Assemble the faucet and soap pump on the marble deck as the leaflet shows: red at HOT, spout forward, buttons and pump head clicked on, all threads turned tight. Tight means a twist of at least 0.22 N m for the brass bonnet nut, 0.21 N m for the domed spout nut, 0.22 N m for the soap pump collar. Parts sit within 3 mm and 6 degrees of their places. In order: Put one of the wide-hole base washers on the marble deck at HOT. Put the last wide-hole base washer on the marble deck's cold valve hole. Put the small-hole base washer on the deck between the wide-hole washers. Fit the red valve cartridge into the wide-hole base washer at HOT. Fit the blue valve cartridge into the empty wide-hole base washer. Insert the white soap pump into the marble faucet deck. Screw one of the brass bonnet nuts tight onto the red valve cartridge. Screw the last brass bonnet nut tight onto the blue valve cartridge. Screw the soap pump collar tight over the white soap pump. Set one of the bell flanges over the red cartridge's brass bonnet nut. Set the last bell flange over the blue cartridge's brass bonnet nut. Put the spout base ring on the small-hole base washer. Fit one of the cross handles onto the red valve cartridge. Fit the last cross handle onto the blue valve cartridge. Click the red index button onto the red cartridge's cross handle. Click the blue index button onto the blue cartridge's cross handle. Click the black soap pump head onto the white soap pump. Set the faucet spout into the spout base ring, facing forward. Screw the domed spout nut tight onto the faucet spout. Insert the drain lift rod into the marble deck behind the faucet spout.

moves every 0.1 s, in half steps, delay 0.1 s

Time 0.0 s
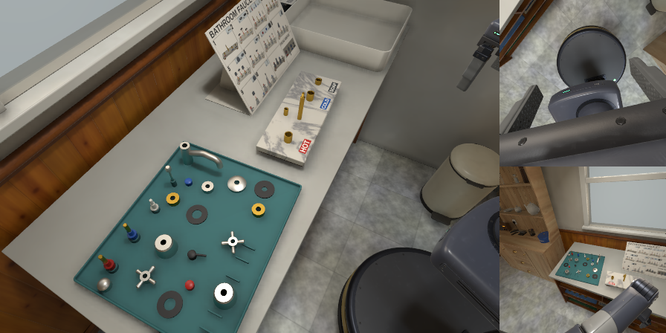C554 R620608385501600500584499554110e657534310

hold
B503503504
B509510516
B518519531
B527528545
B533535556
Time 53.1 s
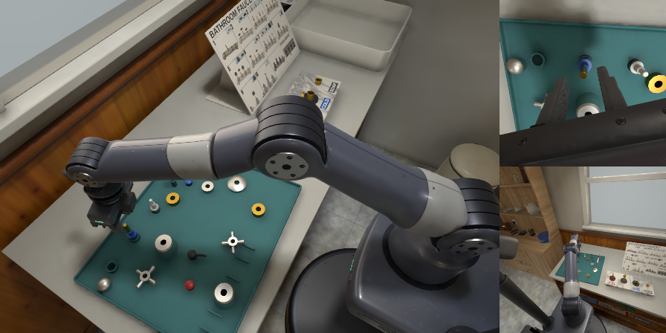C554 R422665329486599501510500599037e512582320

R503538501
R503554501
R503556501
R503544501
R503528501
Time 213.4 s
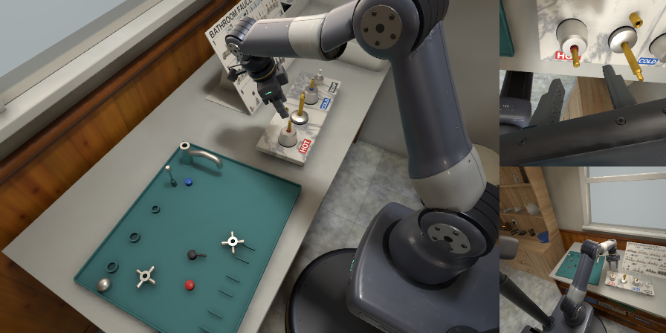C554 R518649404543590503496499600049e549555351

R414520397497494515500
R414520397497494515500
R415520399497494515500
R417520398497494515500
R414520397497494515500
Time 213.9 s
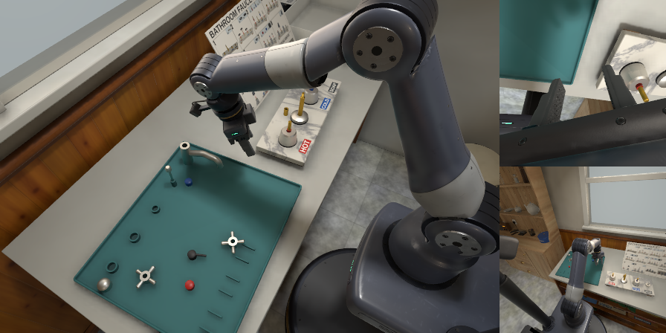C554 R495655376531595504490499599049e541554339

R415520399497494515500
R414520397496492516500
R414518397495492515500
R415520399496494514500
R415520399497494515500
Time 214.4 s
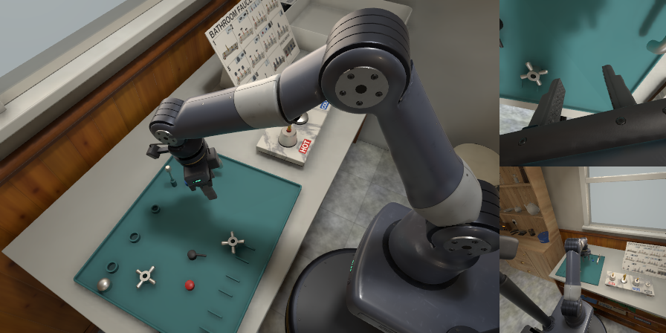C554 R471660347518598503483500599049e532558327

R415518399496494514500
R414518397496494514500
R414520397496494514500
R417524403495494512500
R421534410497496511500
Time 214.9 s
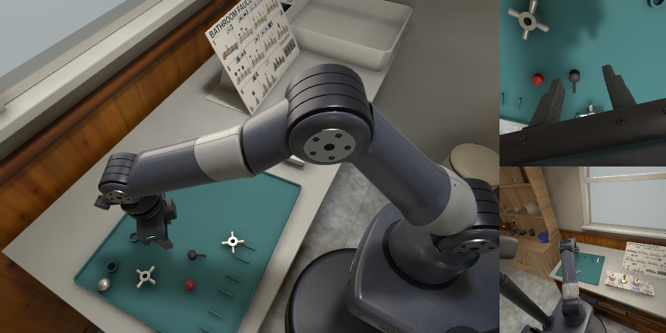C554 R448666319506600502477500597049e521568315

R442542432498498508500
R470546464499498505500
R489534490
R499514498
hold
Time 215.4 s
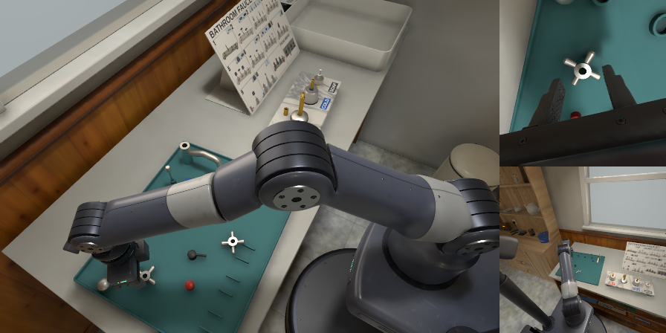C554 R435677304501600500475500597049e512581308

hold
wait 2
R502498503
R503498505
hold
hold
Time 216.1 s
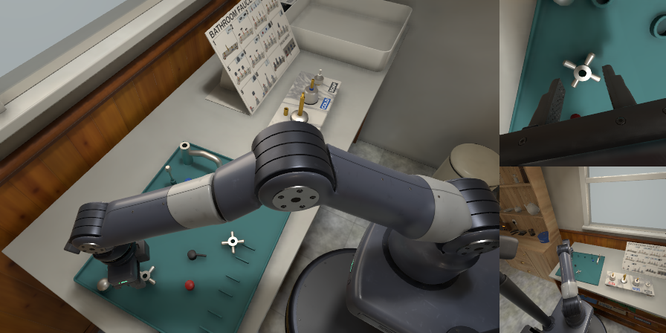C554 R435677304500600500475500597049e512581308

hold
R506508499500506500500
R509518499500512500500
R507528500500510500500
R503532501
R503530501
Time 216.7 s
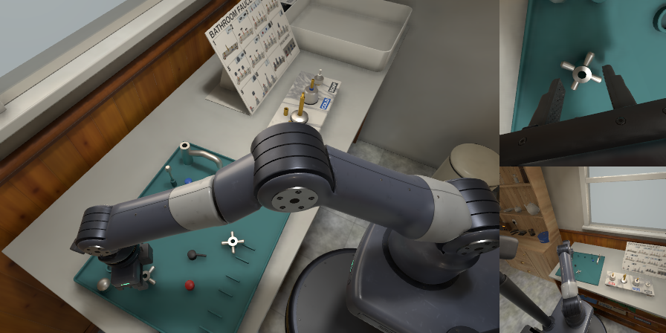C554 R436681304500600500481500598049e511582308

R502522499
R503510501
hold
hold
hold
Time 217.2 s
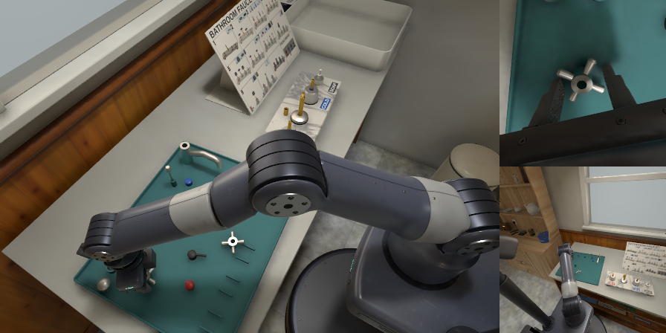C554 R436686304500600500481500598049e510585308

R502498499498500501460
R502498499498500501460
R503498501500500500460
R501498502500500500461
hold
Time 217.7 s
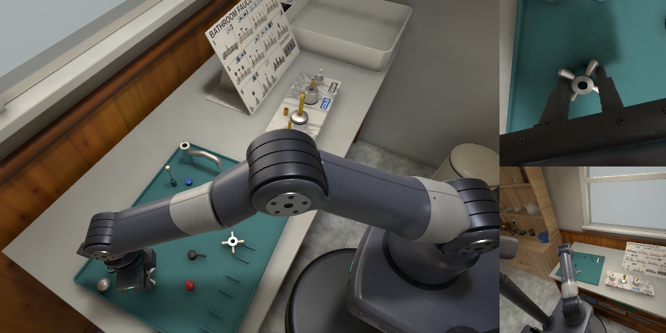C554 R436686304500600500481500598032e510585308

R503498501
R504494502
R508478505
R514460512
R537450539500498500500
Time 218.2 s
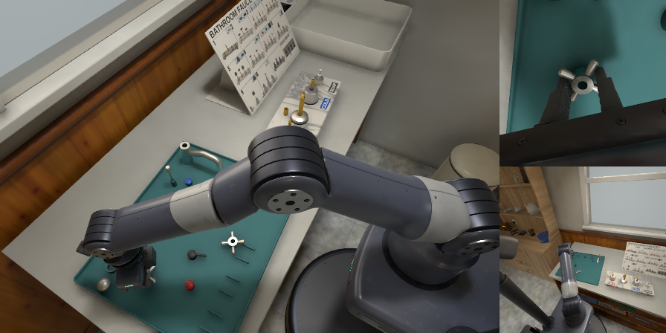C554 R436684305500600500481500598032e511584308

R560450567
R577456583500496500500
R583466590
R583470590502496499500
R584470592502496499500
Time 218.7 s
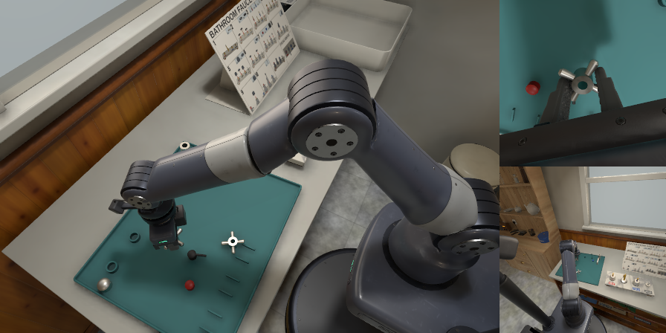C554 R454673324500600499478501598031e523566317

R584470592500496500500
R587470593500496500500
R586470591502494499500
R583470590
R583470593500496500500
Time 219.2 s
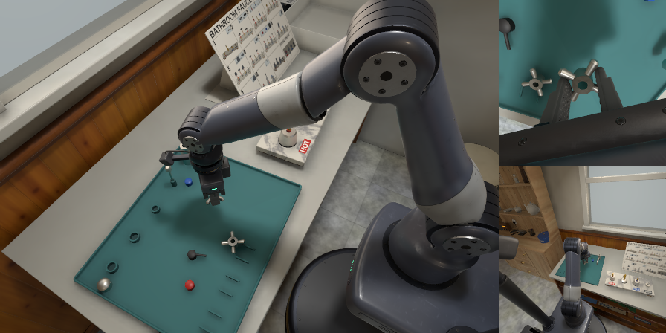C554 R477665350500600500474500596031e539553328

R583472593500494500500
R583470590
R584470592502496499500
R583470593502496499500
R583470593502496499500
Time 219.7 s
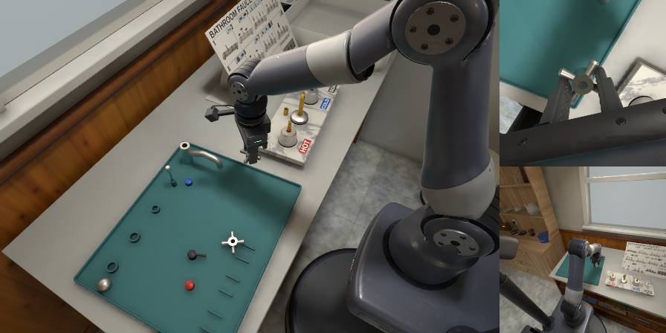C554 R499657375500600499470500595031e554546336

R583470593502496499500
R582472591502496499500
R578482589502496499500
R571496581
R545516552
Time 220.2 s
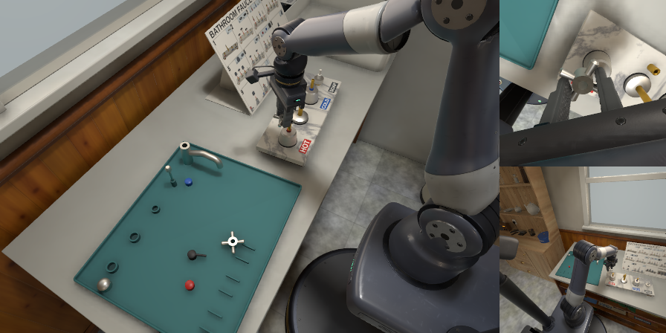C554 R521651399500600500466500594031e565544343

R520528526
R505520509500498500500
hold
R502500499500500500500
hold
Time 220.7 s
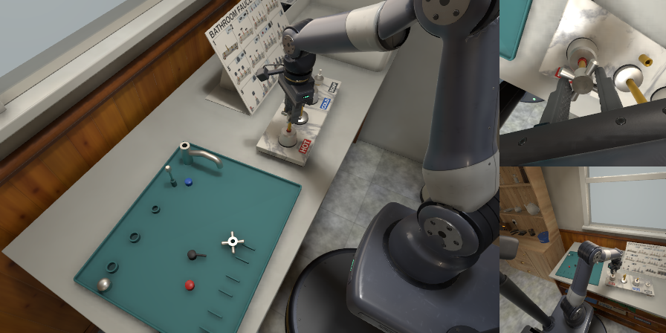C554 R526655405500600500465500594031e566546349

hold
hold
R499498498
R498498497
hold
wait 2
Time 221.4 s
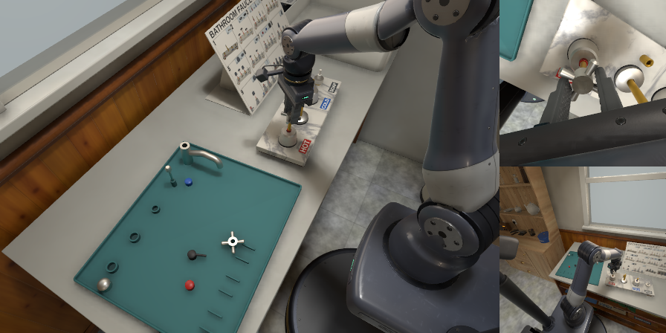C554 R525655404500600500466500594031e566546348

R500500500
R501504502501498497500
R501506502
R500508500
R502510499
R502510499
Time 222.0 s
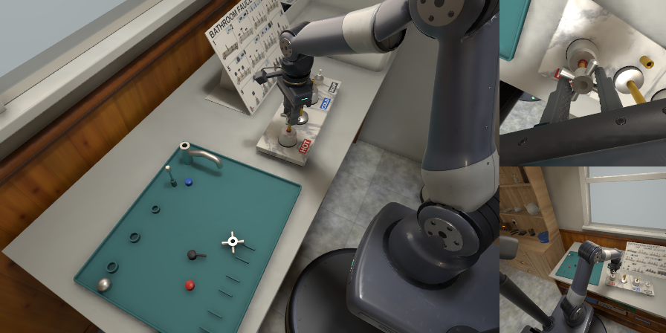C554 R525657405501600500465501594031e565546349

R502510499
R500510500
R500510500
R500508500
R502510499500500500500
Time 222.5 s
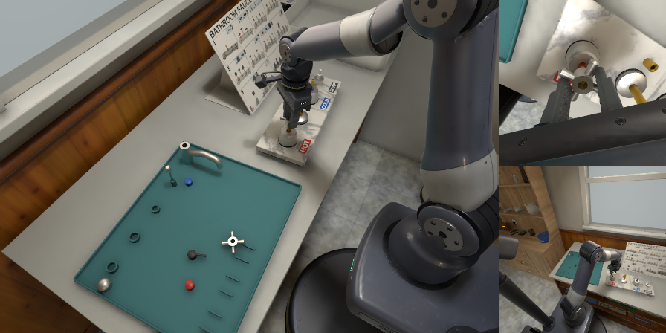C554 R525660405501600500465501594031e564547351

R502510499
R502510499
R500510500
R500510500
R502508499
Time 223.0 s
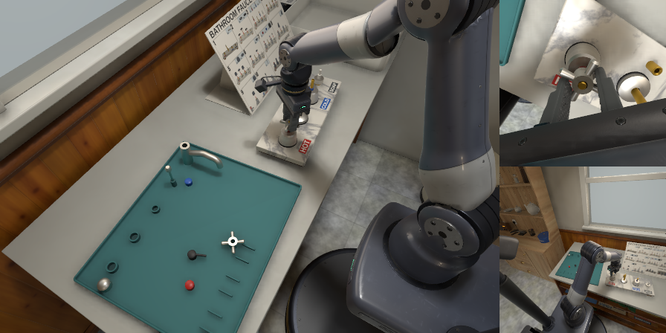C554 R525663404501600499465501594031e563549352

R502508499
R502510499
hold
hold
R502498499
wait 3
R500500500500500500514
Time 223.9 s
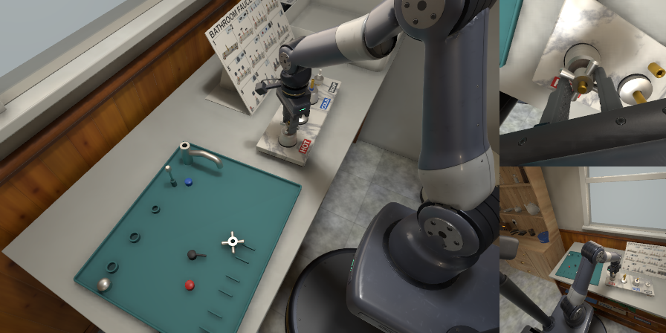C554 R525665404501600500465501594031e562549353

hold
hold
R502498499
R502494499
R502476499
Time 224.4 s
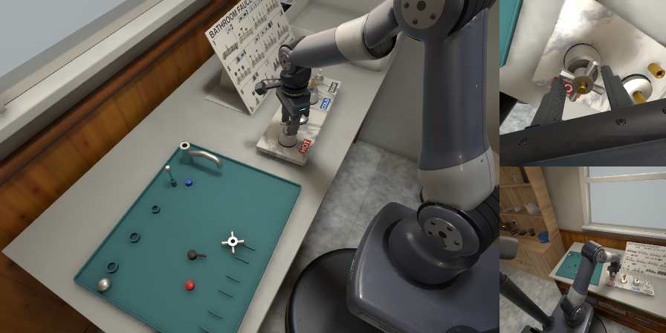C554 R525665405501600500465501594045e562549353

R499460494
R491446480500506500500
R479450457500514500503
R462478420500526500500
R450506392498538501500
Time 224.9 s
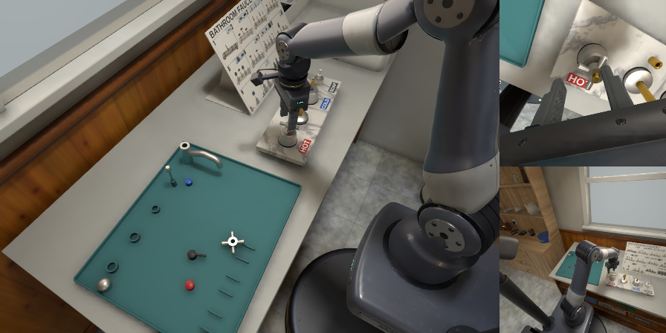C554 R522654398501600500472500596048e565545346

R445520384498544501500
R445524384498548501500
R444524385500550500500
R444524385500550500500
R445526384498550501500
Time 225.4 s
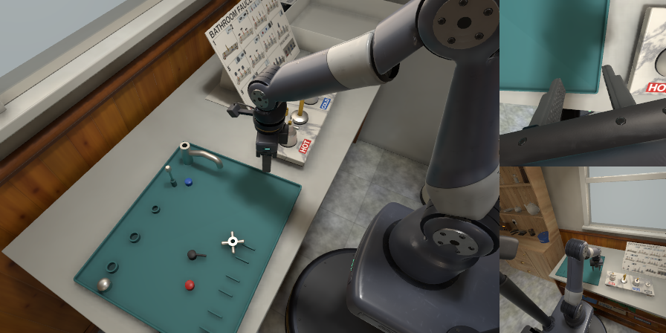C554 R506660366501600500515500599048e560543334

R445526384498550501500
R443526383499550503500
R445528386499546503500
R447536394498540501500
R455544413498532501500
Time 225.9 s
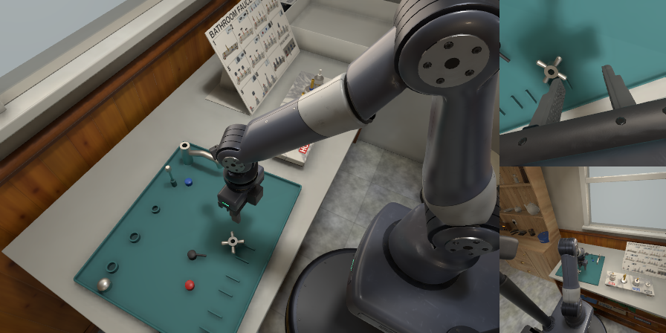C554 R491667334500600501557499582048e549545323

R474548448498520501500
R491542480
R499522498
hold
R503500501
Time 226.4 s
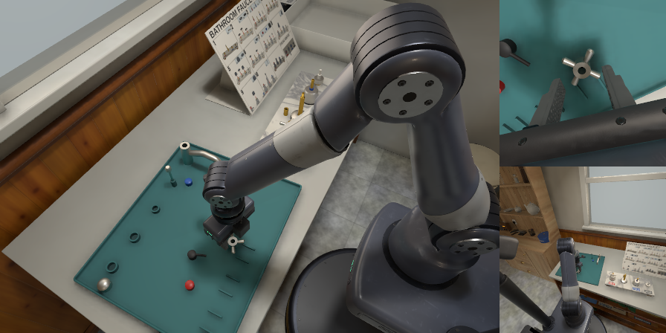C554 R486677325500600500566500575048e539551318

hold
R500506500
R500526500500502500500
R500542500
R501540502
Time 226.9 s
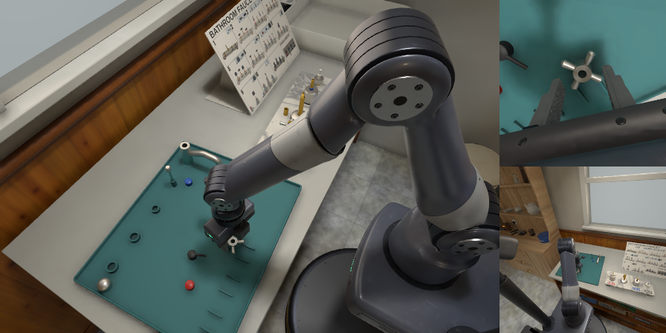C554 R486681324500600500567500574048e537552319

R501528502
hold
hold
hold
R503500501
R503500501500500500460
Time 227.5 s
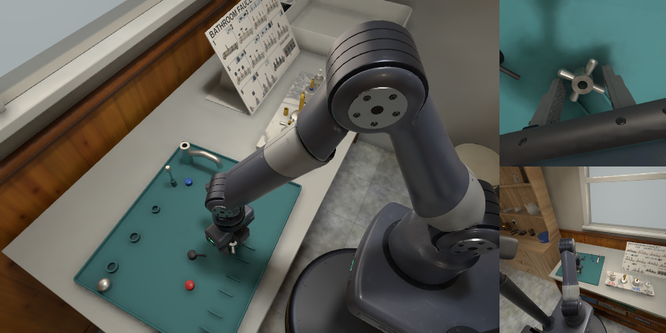C554 R486686325500600500567500574048e533556319

R501500502500500500460
R500498500500500500460
R502498499500500500462
hold
hold
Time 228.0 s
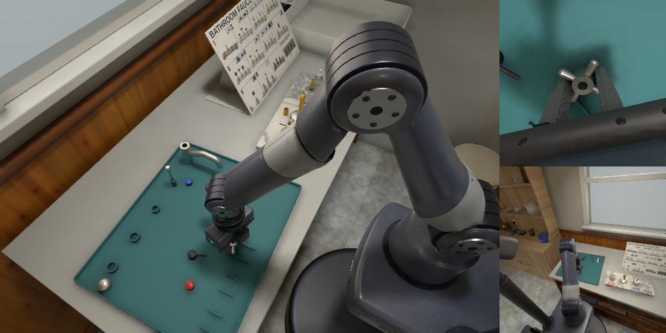C554 R486686324501600500567500574032e533556319

R504492502
R508476505
R523460515500502500500
R553454534500506500500
R580456553500508500500
R595464567500510500500
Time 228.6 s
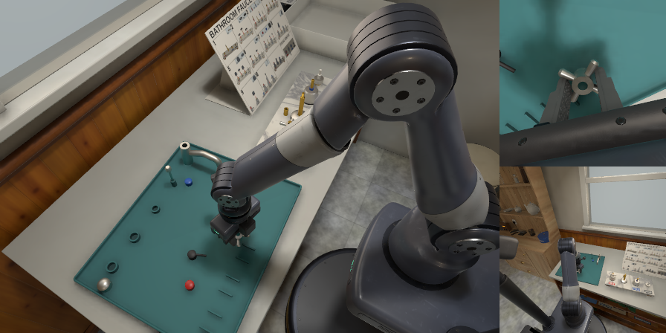C554 R491679328500600500568500573031e540551320

R599472577500510500500
R597474582500510500500
R592474585502512499500
R585474589502512499500
R582474596502512499500
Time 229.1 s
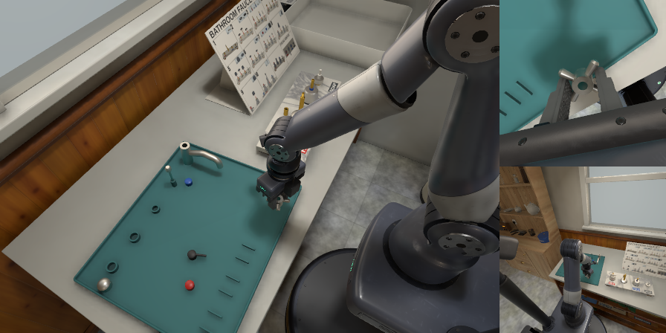C554 R516671349500600499575501566031e560541328

R575474600502514499500
R568472604502514499500
R561472608501512497500
R555472614501512497500
R549472618502514499500
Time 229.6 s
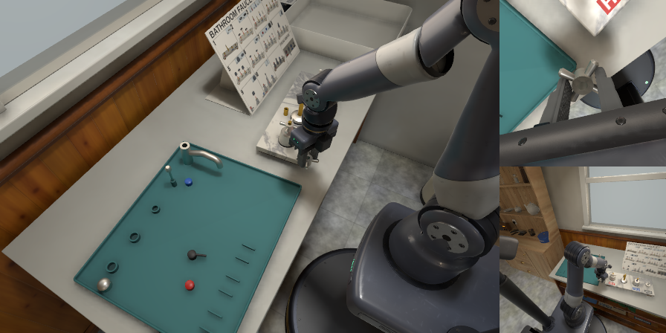C554 R536663376499600499583501556031e572539335

R542472619502514499500
R534472621500512500500
R527474624500512500500
R520474625502512499500
R514474626502512499500
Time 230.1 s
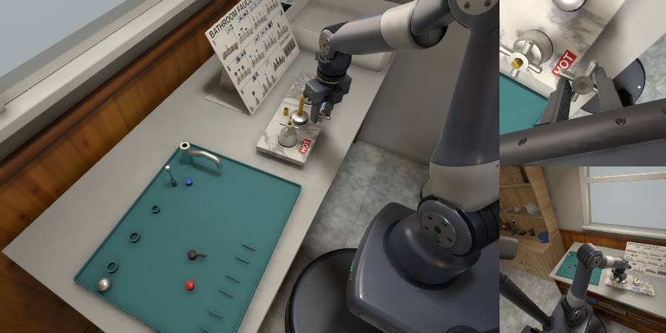C554 R547656408499600499589501546031e575543349

R508474623502510499500
R503478624500510500500
R497490618500510500500
R493504599
R494522561503504501500
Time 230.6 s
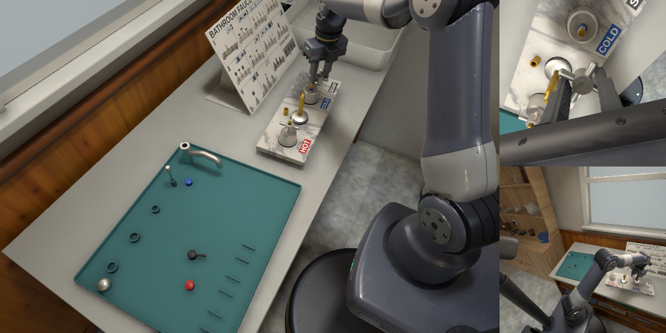C554 R548651442500600498593501536031e573556369

R498528524
R499516505
hold
hold
hold
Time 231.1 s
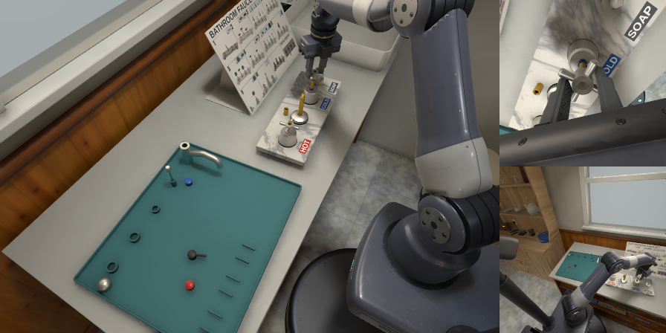C554 R547656451499600499594501534031e572563376

hold
R502500499
R502502499499498498500
R502504499
R501506497
R501508497
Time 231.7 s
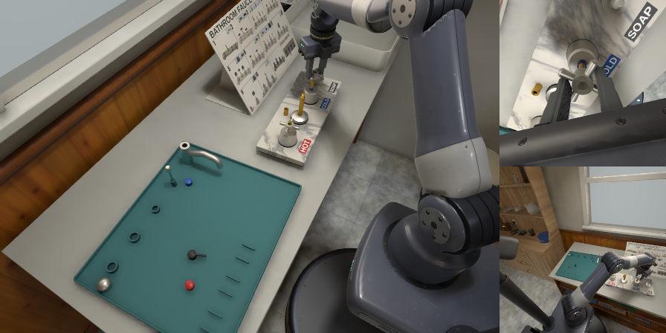C554 R548657451500600499594500535031e571564376

R501510497
R502510499
R502510499502500499500
R503514501
R503516501
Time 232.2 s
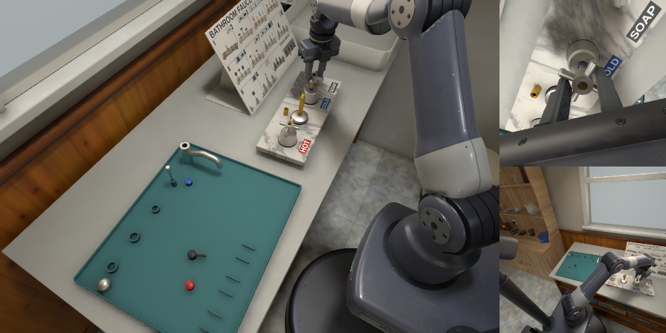C554 R547659450500600499594500535031e571564377

R503510501
R503510501
R503510501
R503510501
R503508501
